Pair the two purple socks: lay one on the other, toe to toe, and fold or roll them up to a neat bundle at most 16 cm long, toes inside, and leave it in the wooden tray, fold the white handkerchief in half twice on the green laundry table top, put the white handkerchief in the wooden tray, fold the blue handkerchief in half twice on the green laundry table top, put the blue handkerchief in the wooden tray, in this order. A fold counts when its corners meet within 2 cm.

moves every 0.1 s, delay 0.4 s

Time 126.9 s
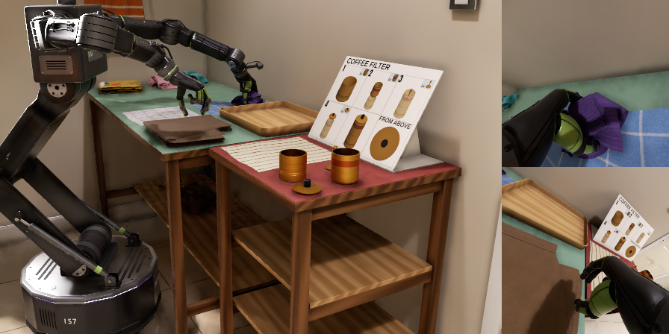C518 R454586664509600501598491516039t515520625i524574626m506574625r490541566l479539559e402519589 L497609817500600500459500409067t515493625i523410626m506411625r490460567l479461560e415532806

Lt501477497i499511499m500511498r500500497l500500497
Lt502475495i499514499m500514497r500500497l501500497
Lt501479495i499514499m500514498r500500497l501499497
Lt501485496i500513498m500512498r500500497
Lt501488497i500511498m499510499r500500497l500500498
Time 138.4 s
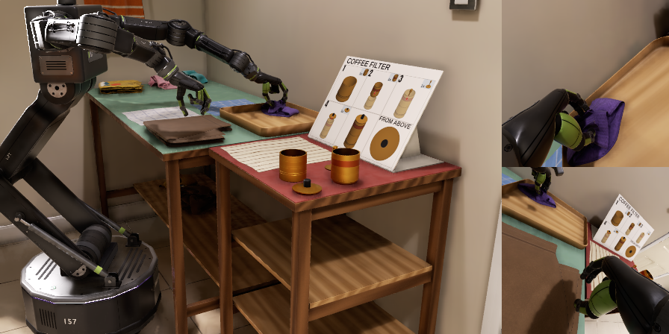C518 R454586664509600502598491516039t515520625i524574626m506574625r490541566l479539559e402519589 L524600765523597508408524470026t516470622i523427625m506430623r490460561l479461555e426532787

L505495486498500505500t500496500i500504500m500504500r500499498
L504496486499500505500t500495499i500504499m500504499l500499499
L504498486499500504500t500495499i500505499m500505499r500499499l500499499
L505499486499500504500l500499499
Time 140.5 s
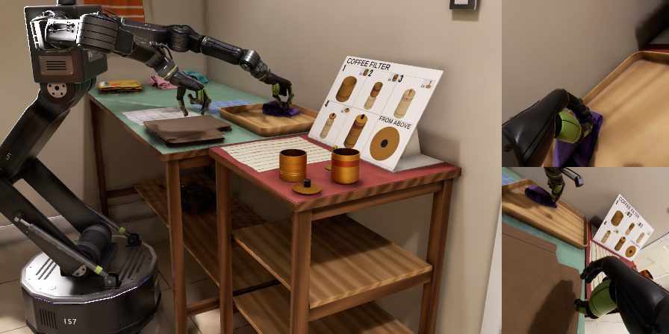C518 R454586664508600502598491516039t515520625i524574626m506574625r490541566l479539559e402519589 L532600748518598506407519470000t515459622i523443625m506445624r489457556l478458551e430536764

hold
hold
hold
hold
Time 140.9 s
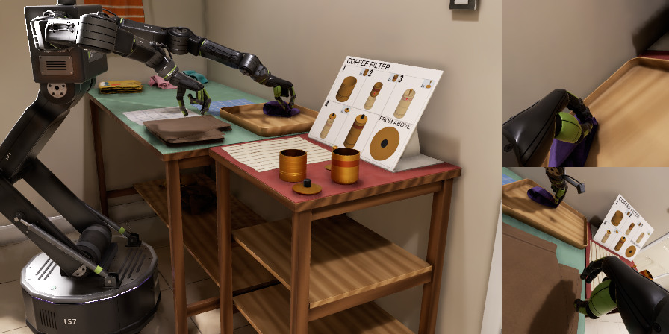C518 R454586664509600502598491516039t515520625i524574626m506574625r490541566l479539559e402519589 L534600746523597508408524470000t516459622i523443625m507445625r489457556l478458551e430538760

hold
L497498501
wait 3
Lt501489496
Lt500497498i500500499m499501498r500501502l500501501
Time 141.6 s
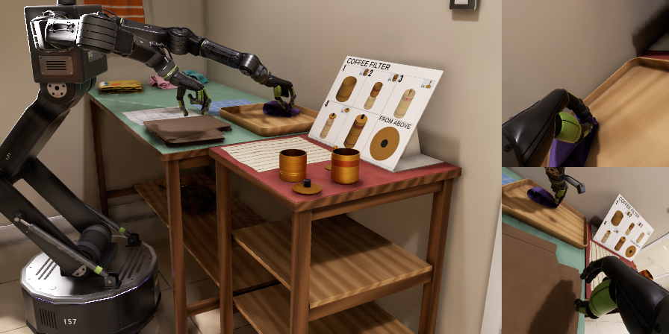C518 R454586664509600502598491516039t515520625i524574626m506574625r490541566l479539559e402519589 L533600746523597508408524470000t516459622i523443625m507445625r489457556l478458551e430537761

Lt500511501i501490500m500489500r501502507l501502505
Lt499521502i501483501m500481501r500502506l501501506
Lt499521502i501484501m500482501l501501507
Lt500512501r500500502
Li500497500m500497500r500500502
Lr500500502
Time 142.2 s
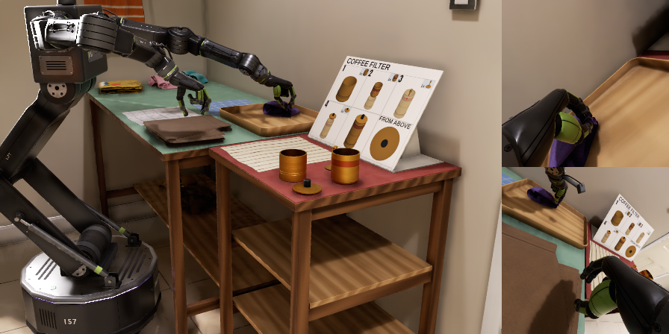C518 R454586664509600502598491516039t515520625i524574626m506574625r490541566l479539559e402519589 L533600746523597508408524470005t516461622i523441624m506442624r490459558l478460553e430537761

Lr500500502
Lr500500502
L498498501t500503500i500497500m500497500
L498491501
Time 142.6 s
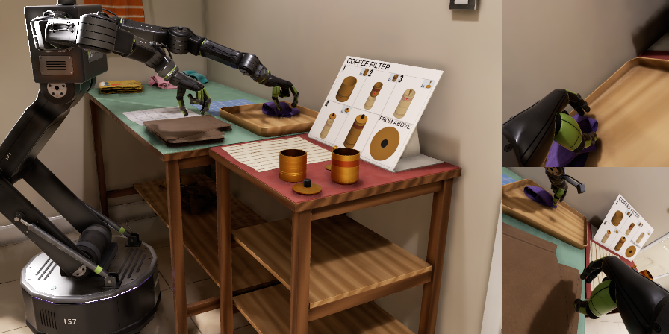C518 R454586664509600502598491516039t515520625i524574626m506574625r490541566l479539559e402519589 L533600746523597508408524470041t515481624i524425625m506425625r490460565l479461560e430537761

L498482501i500498500m500498500
L497479501e502484508
L495479501
L490476503499500502500
L485472504498500503500
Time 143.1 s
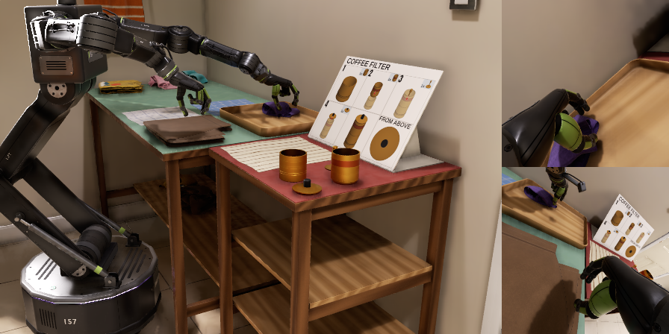C518 R454586664508600502598491516039t515520625i524574626m506574625r490541566l479539559e402519589 L534597746523597508408524470047t515484624i524422625m506422625r490460566l479461560e430535763

L480469505498500504500
L479471505499500505500
L486481503
hold
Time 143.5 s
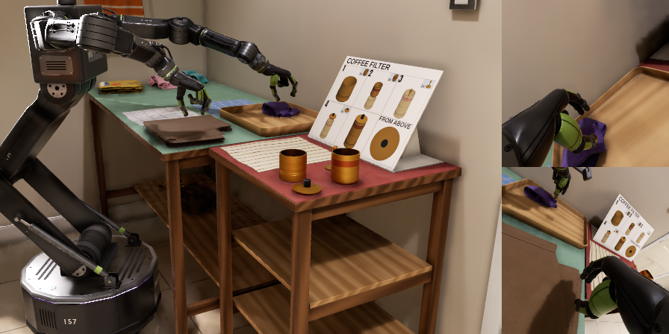C518 R454586664508600502598491516039t515520625i524574626m506574625r490541566l479539559e402519589 L530587747521598507407522470047t515484624i524422625m506422625r490460566l479461560e430526772

hold
hold
hold
hold
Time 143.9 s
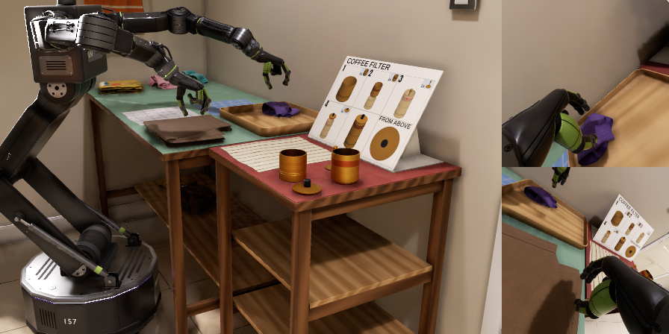C518 R454586664509600502598491516039t515520625i524574626m506574625r490541566l479539559e402519589 L524579748517598506406518469047t515484624i524422625m506422625r490460566l479461560e429520779

R498497500501501502500 L479498493498503502500t500497500i500501500m500501500e495491514
R498495499502503504500 L459499486496505505500t500491499i500504499m500504499r500500499l500500499
R497493499502504504500 L451499483496506506500t500497500i500501500m500501500r500501500l500501500
R497493499502504504500 L452500483497507506500t500492499i500504500m500504499r500500499l500500499
R498494499502503504500 L452500482497507506500t500499500i500501500m500501500r500500501l501500500e491493519
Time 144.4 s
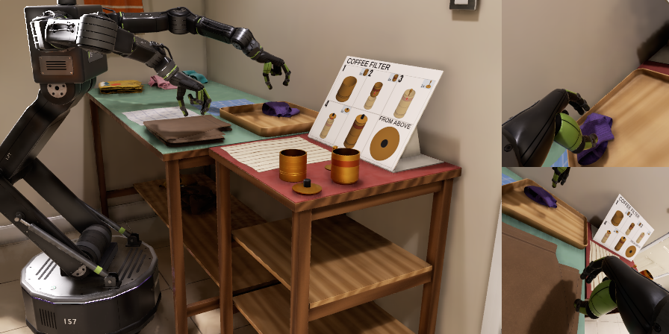C518 R454586664508600502598492516039t515520625i524574626m506574625r490541566l479539559e402519589 L524579747516599506406517470047t515484624i524422625m506422625r490460566l479461560e428519781

R499495498502503504500 L453500482496506506500t501493499i499504500m500504500r500499499l501500499e491493517
R498494498502504504500 L452500482496506506500t500504501i500500501m500500501r500500501l500500501e492496515
R497494499502504505500 L452500482496507506500e493496512
R498494499502503505500 L452499482496507506500i500499500
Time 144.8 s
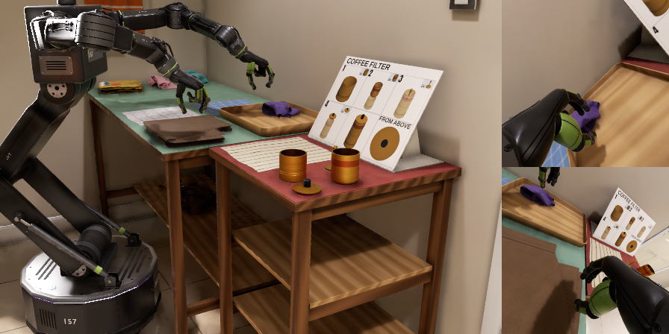C518 R453584664503600505599497511039t515520625i524574626m506574625r490541566l479539559e402518588 L505579741510600500403509477038t515478624i524425625m506425625r490460565l478461559e424516790

R498494499502503504500 L452500482496507507500t500502500
R498494499502504504500 L452500482497507506500
R497495498502504504500 L452501482497506506500e497499505
R497494498503503504500 L453500482496506506500e498498502
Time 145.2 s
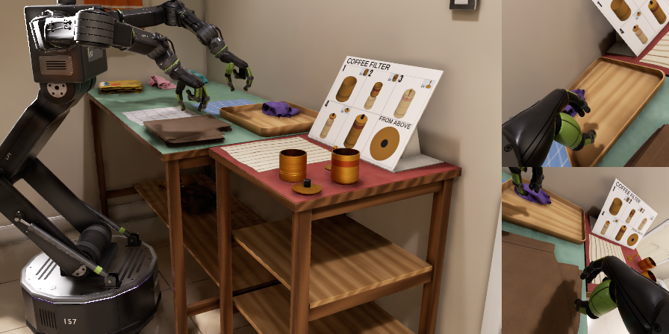C518 R452582663495600508600504505039t515520625i524574626m506574625r490541566l479539559e401516588 L482579732501600493401500488037t515479625i524426626m506426625r490460566l478461560e420513799

R498494499503503504500 L456500484497506506500e499499501
R499496499501502503500 L472499490498504504500
R499498500
L499500500
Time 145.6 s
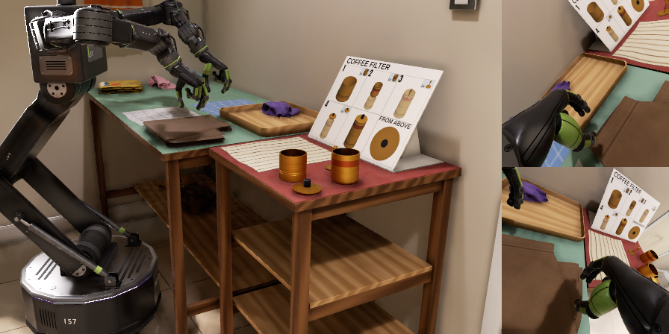C518 R451579662490599512599510500039t515520625i524574626m506574625r490541566l479539559e400515587 L461580724491599488400491497038t515480624i523426625m506426625r490460566l478461560e418512801

hold
hold
hold
hold
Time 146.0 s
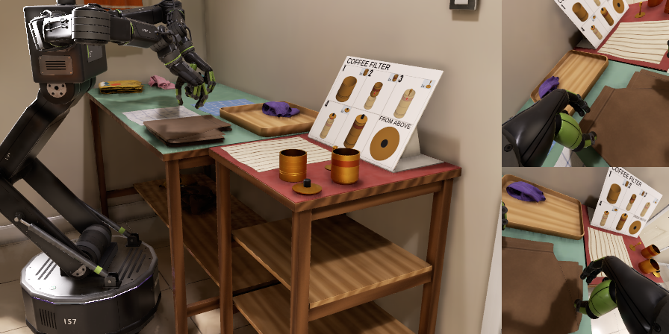C518 R451578662487598514599514498039t515520625i524574626m506574625r490541566l479539559e400514587 L451580720486598487401487502038t515480624i523426625m506426625r490460566l478461560e418512801

R498499500 L500499500
hold
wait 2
B497501503
B489504513
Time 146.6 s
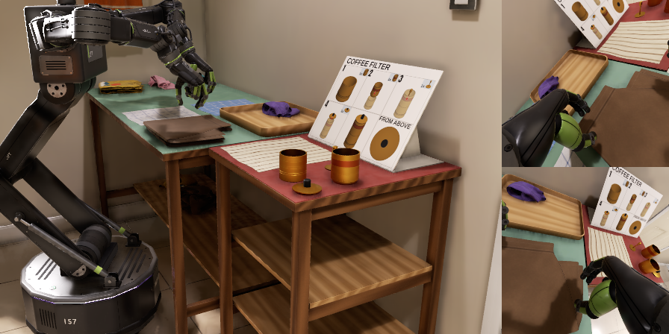C518 R451578662487598514599514498039t515520625i524574626m506574625r490541566l479539559e400514587 L452580720486598486401486502038t515480624i523426625m506426625r490460566l478461560e418513801

B477508527
B465511541
B455514553
B447516561
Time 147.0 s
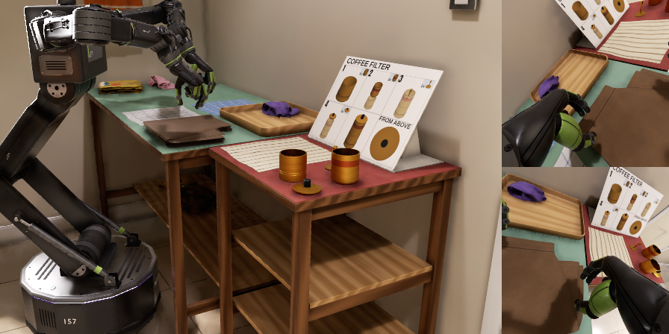C518 R450579664486598514599514499039t515520625i524574626m506574625r490541566l479539559e400514589 L451580722486598487401486501038t515480624i523426625m506426625r490460566l478461560e415513803

B442517567
B440517570
B441517569
B443517567
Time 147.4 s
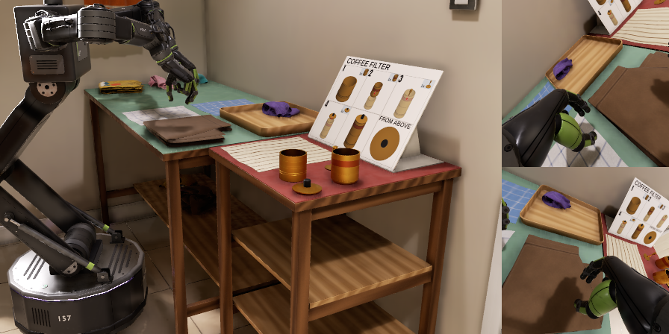C518 R435578687485598512598514514039t515520625i524574626m506574625r490541566l479539559e398514604 L427580744489598484402486486038t515480624i523426625m506426625r490460566l478461560e380512819

B449515560
B457513550
B467511538
L502500498 B479507525
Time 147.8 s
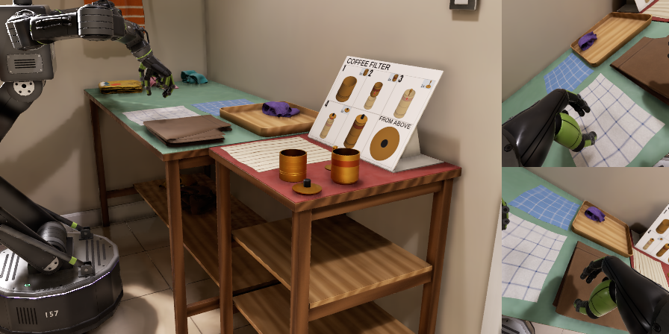C518 R411578714482598508593514534039t515520625i524574626m506574625r490541566l479539559e391514626 L391580768492598482407486466038t515480624i523426625m506426625r490460566l478461560e329513831

B491503511
hold
hold
hold
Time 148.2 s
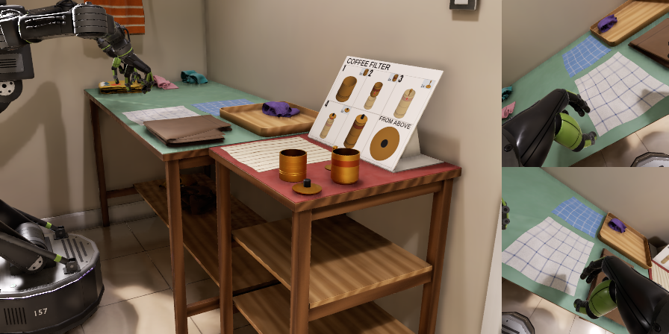C518 R393578727482598506588513545039t515520625i524574626m506574625r490541566l479539559e385514637 L367579778495598481412487455038t515480624i523426625m506426625r490460566l478461560e299513834

hold
hold
hold
hold
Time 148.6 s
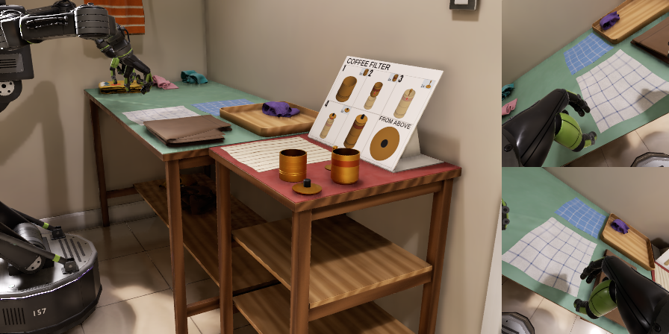C518 R395579727481598506588514546039t515520625i524574626m506574625r490541566l479539559e385514637 L368580778494598481412486454038t515480624i523426625m506426625r490460566l478461560e298513834

hold
R499510500 L499510499
R497520499 L497520499
R497524499 L497524499
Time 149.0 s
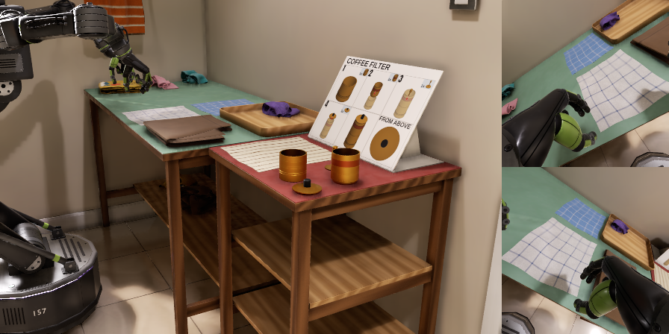C518 R394578727482598506588514546039t515520625i524574626m506574625r490541566l479539559e385514637 L367580778494598481412486454038t515480624i523426625m506426625r490460566l478461560e298513834

R497522499 L498522500
R498514499 L498514500
hold
hold
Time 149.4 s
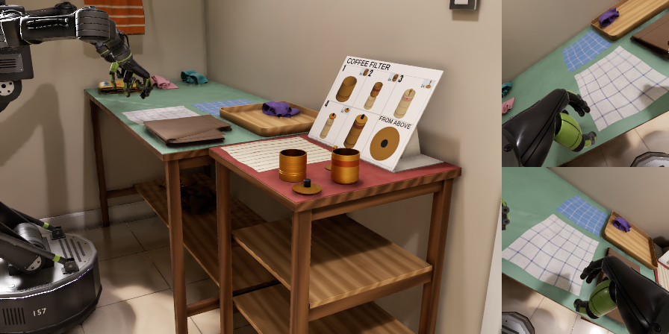C518 R394586727481598506588514546039t515520625i524574626m506574625r490541566l479539559e386518638 L367587778494598481412486454038t515480624i523426625m506426625r490460566l478461560e299517834

hold
hold
hold
R500499501
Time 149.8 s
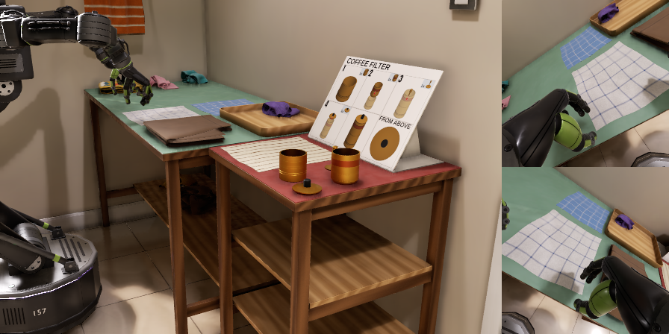C518 R393589727481598506588514546039t515520625i524574626m506574625r490541566l479539559e386520638 L366591778494598481412486454038t515480624i523426625m506426625r490460566l478461560e300519834

hold
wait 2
R502514499 L500513497
R506528498e501512503 L501527495e510513495
R507533497 L501532495
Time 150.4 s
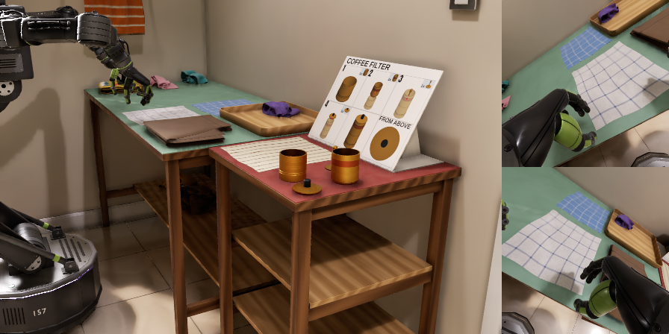C518 R394589727481598506588514546039t515520625i524574626m506574625r490541566l479539559e386520638 L366591778494598481412486454038t515480624i523426625m506426625r490460566l478461560e300519834

R506528497 L501527496
R503521498 L499520497
R501513499 L499513499
R499509500 L499510500
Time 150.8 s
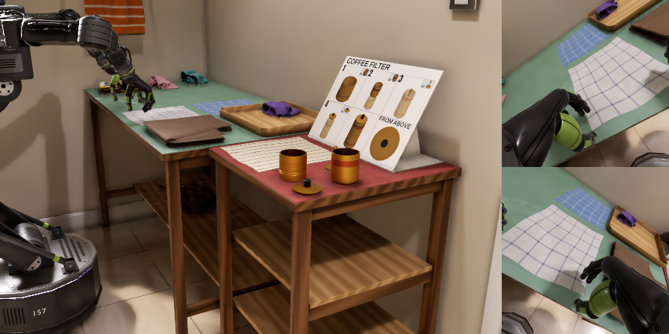C518 R396599726481598506588514546039t515520625i524574626m506574625r490541566l479539559e386524639 L367600777494598481412486454038t515480624i523426625m506426625r490460566l478461560e302524832

R498509500 L499509500
R499505500 L499505500
R499502499
hold
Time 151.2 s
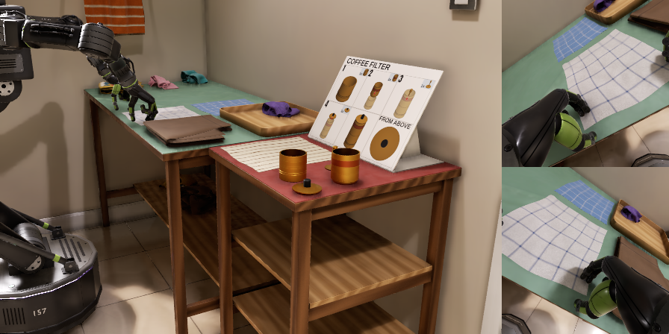C518 R397607726481598506588514546039t515520625i524574626m506574625r490541566l479539559e386528640 L367607776494598481412486454038t515480624i523426625m506426625r490460566l478461560e304529831

hold
R490502495m500502502e499500497 L491502496m500498501
R482501490e497500492 L484502492
R478501488m500503502e496502490 L480502491m500498502
R479502489e497502493 L481502491
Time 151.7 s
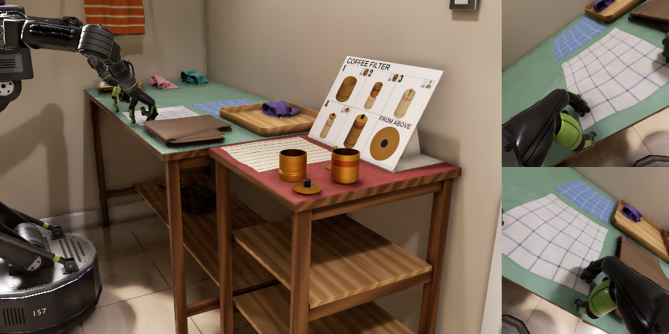C518 R397608726482598506588513546038t515520625i524574626m506572624r490541566l479539559e386529640 L367608776495598482412487454038t515480624i523426625m506428624r490460566l478461560e304530831

R486502493 L487502494
hold
Lm500500501
hold
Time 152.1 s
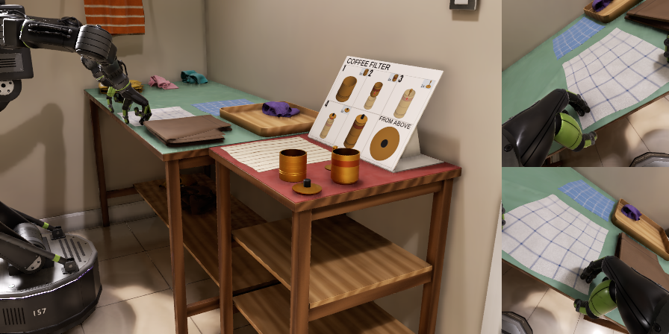C518 R390607722483598506588513546039t515520625i524574626m506574625r490541566l479539559e385529637 L361608773495598482412488454039t515480624i523426625m506426625r490460566l478461560e302531831

R497503498500501500500m500501501 L496503499500501500500
R493504496503501495500 L493504498503501495500
R490505494506500489500 L490506496506500489500
R489506494507500486500 L489507495508499486500m499500501e501517497
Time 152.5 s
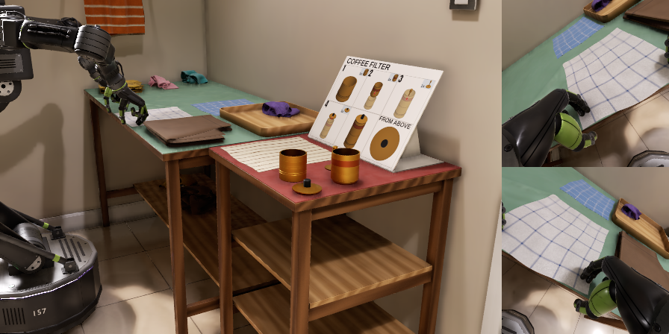C518 R389607722483598506588513546039t515520625i524574626m506574625r490541566l479539559e385529636 L360608772495598482412487454038t515480624i523426625m507426625r490460566l478461560e302531832

R490507495508500485500 L489507495508500486500e502518495
R491507496508500486500 L490507496507500486500e501521494
R492507496508501486500 L491508496507500485500m500503500e501523493
R492507496508501485500m499497500 L492508496507500485500
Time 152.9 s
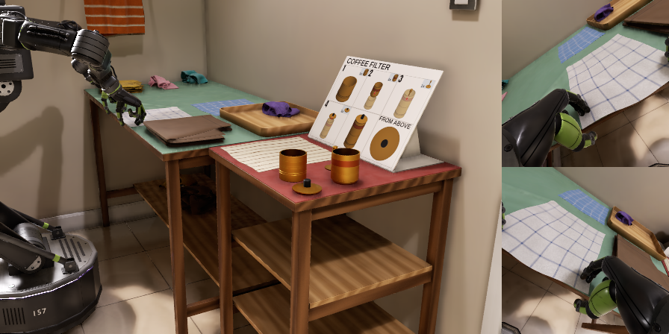C518 R387608721498599514589496546040t515520625i524574626m507575626r490541566l479539559e383534633 L358609771510599490411505454039t515480624i523426625m507425626r490460566l478461560e302536831

R493507496508500485500m499496500 L492507496507500485500m500505499
R493507497508500486500m499495500 L492507497508500486500e497528491
R494506497508501485500m500495499 L493507497508500485500m499506499e492532491
R494506497508501485500m500494499 L494507498508500485500e488532491
